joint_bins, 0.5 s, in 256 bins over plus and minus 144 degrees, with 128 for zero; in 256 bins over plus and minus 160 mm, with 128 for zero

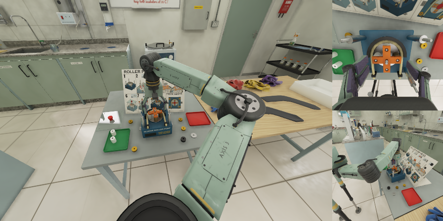R joints 56 107 -78 98 -71 100 -135, 714 -38 924, -1 -1 -100, 0 -100 1, 94. Torso joints 573. Base. Camera 240 -15 1312, 75 -13 -65, -18 -98 0

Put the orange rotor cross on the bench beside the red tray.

128 127 127 129 127 127 128 151 128 128 128 128
